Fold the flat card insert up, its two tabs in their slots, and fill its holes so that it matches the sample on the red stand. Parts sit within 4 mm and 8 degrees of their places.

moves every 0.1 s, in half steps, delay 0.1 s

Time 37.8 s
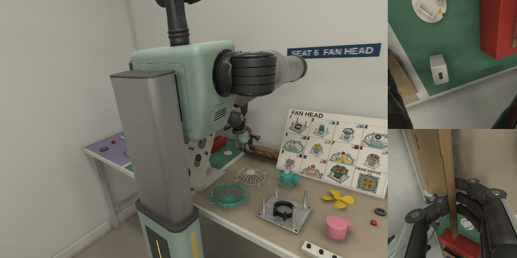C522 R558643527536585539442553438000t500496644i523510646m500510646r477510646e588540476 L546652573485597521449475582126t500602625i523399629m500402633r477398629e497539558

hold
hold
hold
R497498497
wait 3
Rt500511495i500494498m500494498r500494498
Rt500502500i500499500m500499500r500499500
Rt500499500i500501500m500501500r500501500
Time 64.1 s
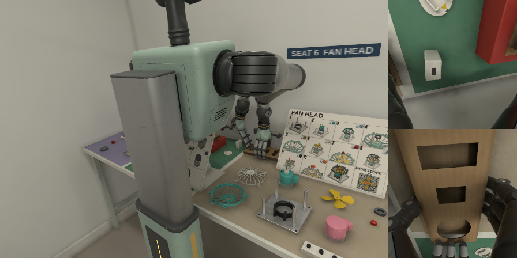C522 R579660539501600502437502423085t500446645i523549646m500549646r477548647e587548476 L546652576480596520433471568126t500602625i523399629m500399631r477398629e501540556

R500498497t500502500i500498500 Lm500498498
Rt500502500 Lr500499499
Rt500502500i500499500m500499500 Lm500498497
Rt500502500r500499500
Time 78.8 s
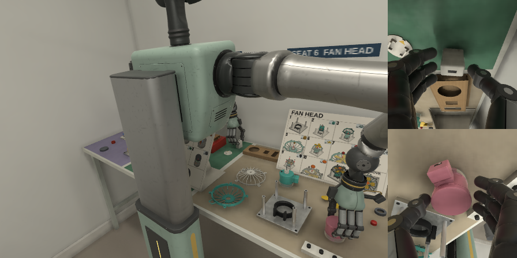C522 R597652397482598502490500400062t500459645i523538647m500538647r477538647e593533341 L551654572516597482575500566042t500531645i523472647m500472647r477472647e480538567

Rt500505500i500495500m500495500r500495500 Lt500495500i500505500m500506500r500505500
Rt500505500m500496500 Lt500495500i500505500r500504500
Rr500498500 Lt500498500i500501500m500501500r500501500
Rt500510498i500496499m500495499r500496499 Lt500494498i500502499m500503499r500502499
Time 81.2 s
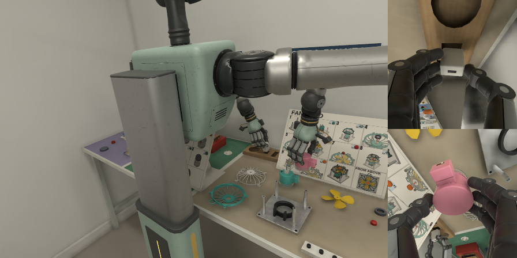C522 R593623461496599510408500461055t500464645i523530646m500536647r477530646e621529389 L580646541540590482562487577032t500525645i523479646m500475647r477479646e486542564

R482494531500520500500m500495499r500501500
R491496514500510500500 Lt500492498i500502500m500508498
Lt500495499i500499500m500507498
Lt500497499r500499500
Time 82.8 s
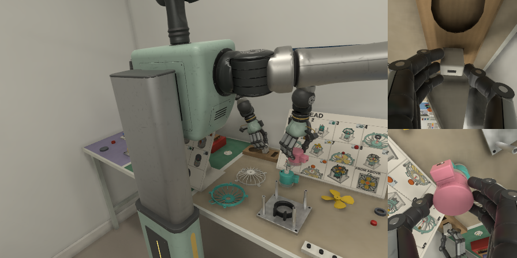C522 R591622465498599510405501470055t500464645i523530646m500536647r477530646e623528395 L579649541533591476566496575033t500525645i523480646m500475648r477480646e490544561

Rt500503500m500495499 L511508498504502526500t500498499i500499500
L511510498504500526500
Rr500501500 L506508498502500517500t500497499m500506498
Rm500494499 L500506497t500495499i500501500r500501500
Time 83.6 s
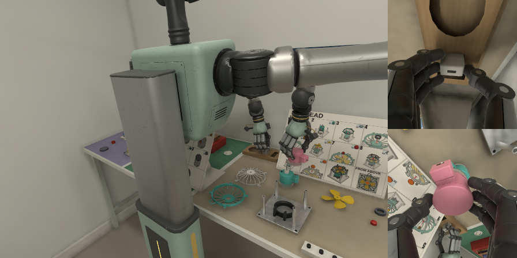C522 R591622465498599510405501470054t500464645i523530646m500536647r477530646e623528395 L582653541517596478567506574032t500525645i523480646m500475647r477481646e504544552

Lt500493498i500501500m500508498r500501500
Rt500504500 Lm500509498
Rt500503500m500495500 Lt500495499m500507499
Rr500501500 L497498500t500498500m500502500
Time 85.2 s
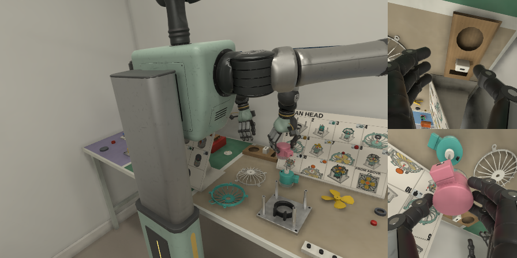C522 R581623485501599515400500505054t500464645i523530646m500536647r477530646e623529419 L557634547517597482556505583071t500545645i523457647m500456647r477457647e479529568

R451500593507548502500 L392494523504482505500m500495500r500494500
R456504592507546502500m500495499 L394498521504482505500
R461508595507546502500e460500604 L394496521502482506500
R467512596508544503500e455492595 L395496523502482506500i500499500
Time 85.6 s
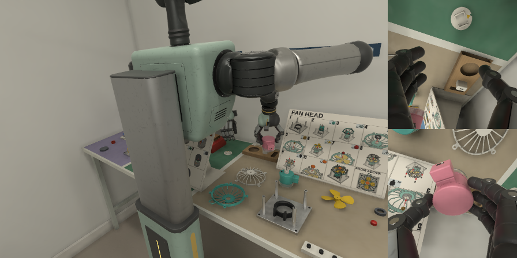C522 R572624507505598518408498539055t500464645i523530646m500536647r477530646e616531443 L534633552516598487543505590081t500550645i523452647m500451647r477451647e458528573

R474518597510542502500e453504586 L393496524504482505500e409488502
R482524595510540502500e454522572 L394496521504482505500
R489528594508538503500m500493499e455528564 L398494520504482505500
R494532593510538505500 L398496520502482506500
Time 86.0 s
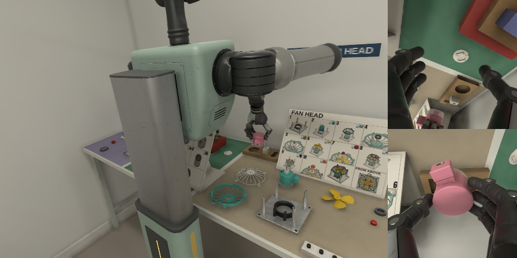C522 R568630529510597522425493566055t500464645i523530646m500536647r477530646e605534461 L510633558514599493530503595082t500550645i523451647m500451647r477451647e435526572

R495534589511536504500m500494500 L399498522502480506500
R498538576511530504500 L399504524504480505500
R499544557510522502500 L402512525504482505500
R501540528508512501500 L412526527504486505500
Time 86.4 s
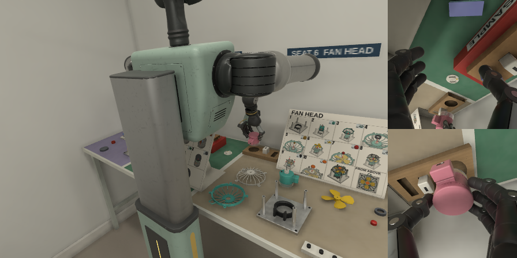C522 R567639547513596525443486581055t500464645i523530646m500536647r477530646e595542471 L487634564512599497515502599082t500550645i523451647m500451647r477451647e413529566

R503530503508504501500 L427536526503488503500
R505518493t500503500m500495499 L451530519501490502500
L471520512503494500500
Rr500501500 L487508506
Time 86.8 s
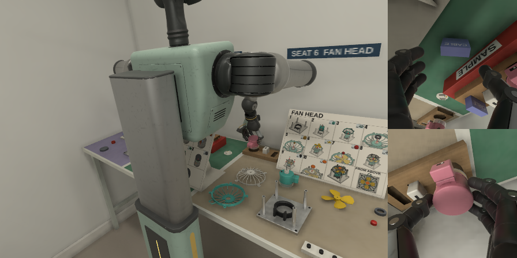C522 R567643548513595528444483581055t500464645i523530646m500536647r477530646e595545470 L476641570511599499508500600082t500550645i523451647m500451647r477451647e405531561

Rm500494499 L494502500501498502500
Rt500504499
Rt500505499r500499500
Ri500499500m500494499
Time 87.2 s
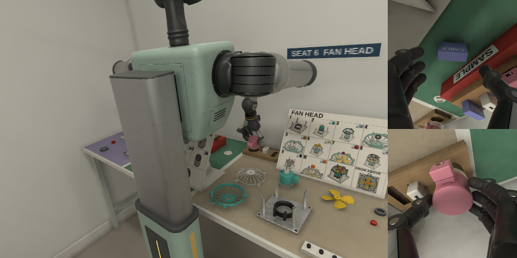C522 R567643548513595528444483581054t500464645i523530646m500536647r477531646e595545470 L475641570510599499508500600082t500550645i523451647m500451647r477451647e404532561

hold
R502498496 L502498496
R503498495t500504500i500501500m500495499 L503498495
Rt500503500r500501500
L502496496
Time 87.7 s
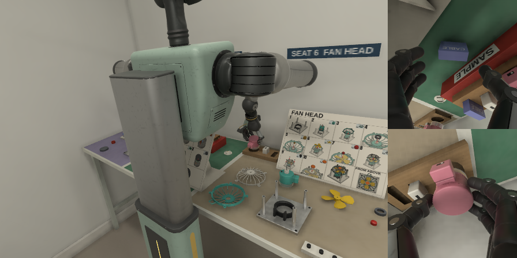C522 R568643547513595528444483581055t500464645i523530646m500536647r477530646e596545469 L476641570510599499508500600082t500550645i523451647m500451647r477451647e405532562

hold
Rt500505499m500494499
R499500496t500506499i500499500r500499500 Lt500497500i500502500m500502500r500503500
R500506494500500503500m500493499 Lt500495500i500505500m500505500r500505500
R500512494498498504500
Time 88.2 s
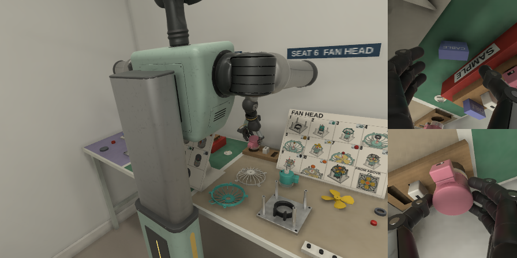C522 R568644547513595528444483581054t500464645i523530646m500536647r477531646e596546469 L476641570510599499508500600080t500549645i523452647m500452647r477452647e405532562

R500512494t500505500m500494500 Li500505500m500505500r500504500
R499510496t500504500m500495500 L500502497
R500506497t500503500i500501500r500501500 L497510497t500498500
R500504497 L499520498t500501500
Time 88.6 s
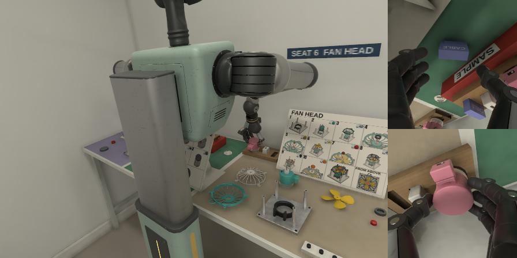C522 R568647547511595528444483581055t500464645i523530646m500536647r477530646e595548469 L476642569510599499508500600071t500546645i523457647m500457647r477457647e405532562

R500504494t500502499m500495499 L500530500500502500500t500495500i500503500m500503500r500504500
R501504492i500501500 L500534500t500499500i500500499m500501500r500501500
R502506493497500500500 L503532497i500499500m500499500
R500506497493500501500t500504500i500499500m500494499 L503528497i500499500m500499500
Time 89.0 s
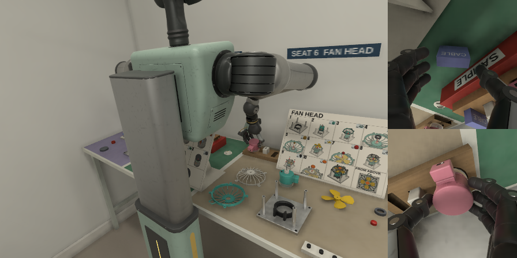C522 R568648546511596528444483581055t500463645i523531646m500536647r477531646e595548469 L475649570510599499508500600068t500544645i523459646m500459647r477459647e408534563

R498508504486500499500t500507499i500498500m500493499r500498500 L502522496r500499500
R498508507482500497500t500509499m500492499 L500514497
R495508510482500497500t500508499 L500506497
R497506508483500499500t500505499m500494499 L500500497
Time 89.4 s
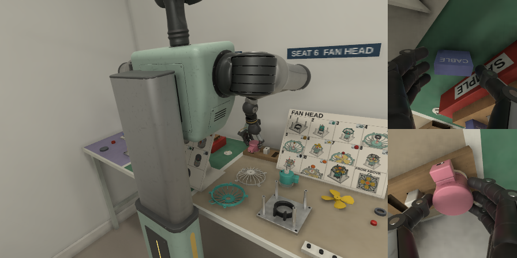C522 R568651547512598517443493582054t500464645i523530646m500536647r477530646e587549476 L476653570510599499508500600069t500544645i523458647m500458647r477458647e410535564

R498504501489500499500t500504499i500501500r500500499
R500502500494500500500t500503500m500495499r500501500
Rt500502500
Ri500501500
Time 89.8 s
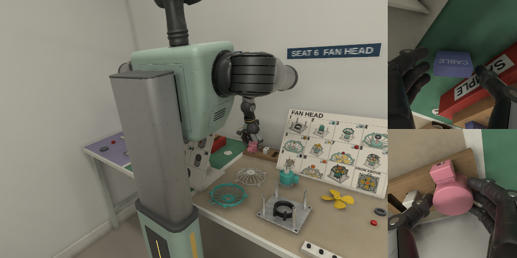C522 R567652549512599509443499582055t500464645i523530646m500536647r477530646e582549479 L476653570510599499508500600069t500544645i523458647m500458647r477458647e410535564

hold
Rt500504499m500494499
Rt500505499i500499500m500493499r500499500
Rm500494500 Lt500499500i500501500m500501500r500501500
R502500496t500502500i500499500m500498500 Lt500496500i500505500m500504500r500504500
Rt500499500i500501500m500501500r500501500 Lt500495500m500505500r500505500
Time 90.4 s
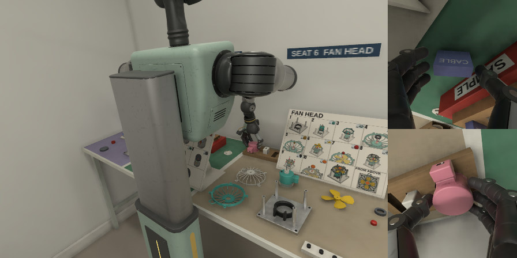C522 R567652549512599509443499582054t500464645i523530646m500536647r477530646e582549479 L476653570510599499508500600068t500544645i523458647m500458647r477458647e410535564

Li500505500m500505500r500505500
R500498497t500498500i500502500r500502500 Lt500495500i500505500m500505500r500505500
R499488496t500498500i500502500m500501500r500502500 L500488497t500495500i500505500m500505500r500505500
R499476496t500497500i500504500m500502500r500503500 L500474497t500495500
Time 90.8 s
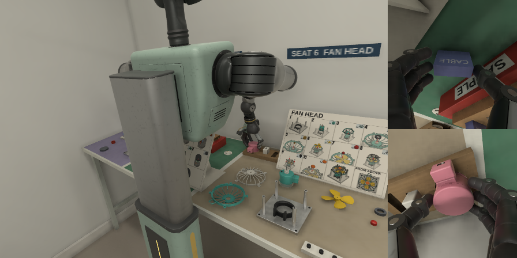C522 R567652549512599509443499582057t500463645i523531646m500538647r477532646e582549479 L476653570510599499508500600058t500539645i523464647m500464647r477464647e410535564

R499456490t500494500i500508500m500506500r500508500 L509454495
R497440481502500499500t500492500i500511500m500507500r500511500 L521434490500504500500t500490498i500504499m500505499r500504499
R503444452503500497500t500494500 L540428481500508497500t500485497i500506499m500509499r500506499
R509458423507500496500m500502500e567460455 L560428474500510497500t500487497m500509498
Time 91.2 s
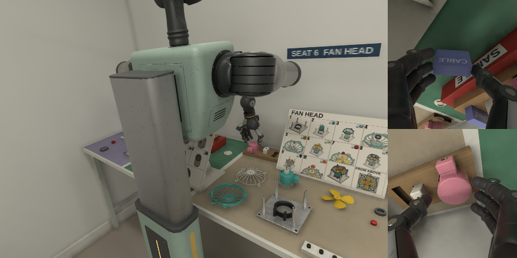C522 R567642546513599510443499582069t500457645i523540646m500543647r477540647e589543475 L479642569511599499511500599054t500535645i523468646m500464647r477468646e408532563

R515468405509500498500m500499500e573462441 L579446468500512497500t500489498i500505500m500511499r500505500
R515472399509500498500e568474435 L589468468500514497500t500494499i500502500m500511499r500502500
R517474400507500496500e558460442 L594486468500516497500t500497500i500499500m500510499r500499500
R521476402507500496500e549460441 L596494467502516496500t500498500m500509499
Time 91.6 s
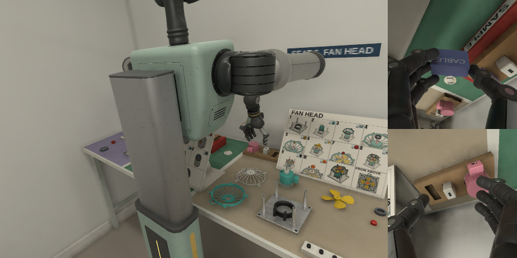C522 R570635525516597517443495582071t500455645i523543646m500544647r477543646e605535461 L497632562513599498520499598053t500533644i523473646m500462647r477473646e424528570

R526476403507500496500e553470430 L596496467500516494500t500499500i500497500m500508499r500497500
R532478403507500496500 L596498467500514494500t500499500
R538482403509500495500 L597498465502516493500t500499500i500498501
R543486407509500495500 L597498465502516493500
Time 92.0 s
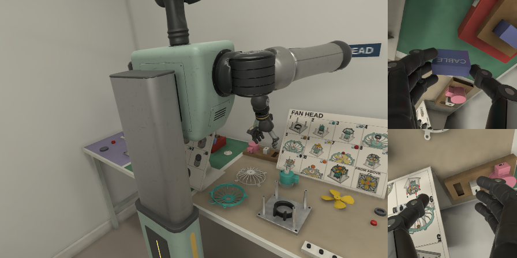C522 R576630505519595523443491582071t500455645i523543646m500544647r477543646e616530444 L518632555517599497531498595054t500535645i523470646m500463647r477470646e444529573

R543486412507500496500 L597498465500516494500m500506500r500499501
R538488422507500496500 L597498465502516496500t500498500
R528492441506500498500 L596498467502516496500
R517494464 L596498470500516494500m500505499
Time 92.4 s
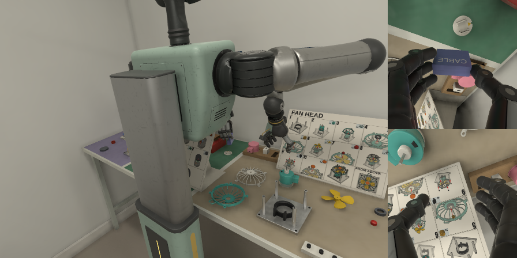C522 R585627487522593530443488581071t500455645i523543646m500544647r477543646e622530422 L540632547519598495543496590055t500536645i523469647m500464647r477469647e465531572

R508496482502500499500 L596498470502514493500
L593498469502514493500
L594500468500516494500i500499500e584504469
L594502468500516494500e585502463
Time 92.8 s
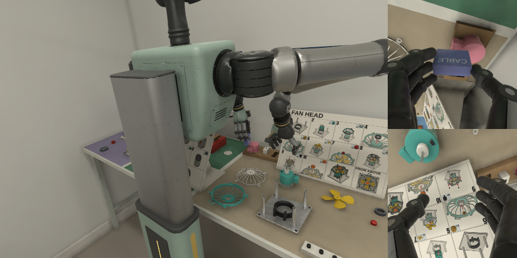C522 R587627484522593531442487581071t500455645i523543646m500544647r477543646e623530418 L562632540522597493553494585055t500536645i523469647m500464647r477469647e483533566

L594508468502514493500
L591520468503512495500
L576534471502510493500i500501499
L555546478501508492500t500497499
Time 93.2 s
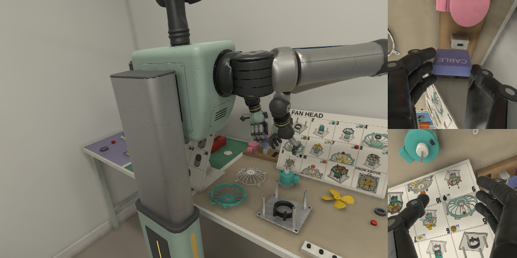C522 R587627484522593531443487581071t500455645i523543646m500544647r477543646e623530418 L583636533525596491561491578055t500536645i523468647m500464647r477469647e500537556

L529542491501504492500i500501500
L506532498501500492500t500496499m500505499
L494518502m500507499r500501499
Lm500506499
